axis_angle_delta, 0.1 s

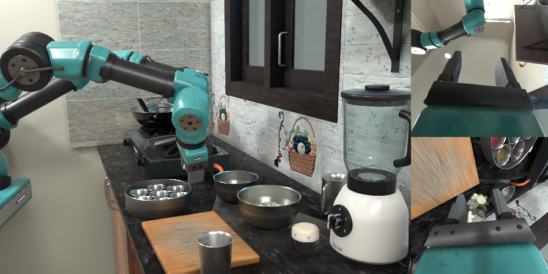R 748 -293 166, 0 51 -86, -25 83 49, 50. L 764 -58 320, 0 -98 19, 96 6 26, 66. Camera 725 -1324 465, 6 98 -20, 100 -6 -2

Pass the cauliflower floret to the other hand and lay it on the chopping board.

right position: -0.4 -3.1 -2.7; rotation: -1.00 0.01 0.00 13.1; gripper: 4.7
left position: 0.0 0.0 0.0; rotation: -0.76 0.57 0.31 0.1
